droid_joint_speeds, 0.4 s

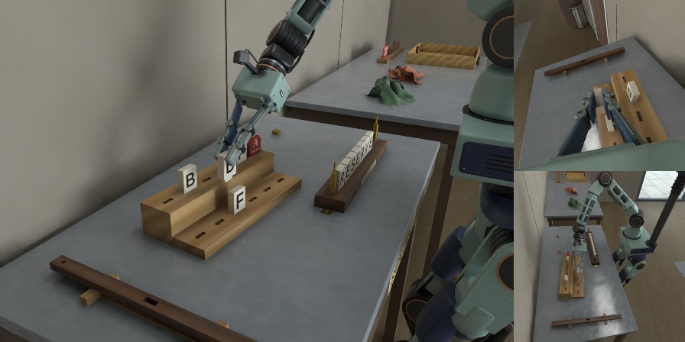R joints 25 46 39 115 52 27 51, 492 259 965, 9 74 -66, 99 -11 1, 15. Torso joints 412. Base. Camera 84 958 1292, 40 -82 -41, -89 -45 1

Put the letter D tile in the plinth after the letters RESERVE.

[0.49, -0.15, -0.08, 0.20, -0.23, 0.33, -0.19, 1.00, 0.001, 0.000, 0.000, 0.000]
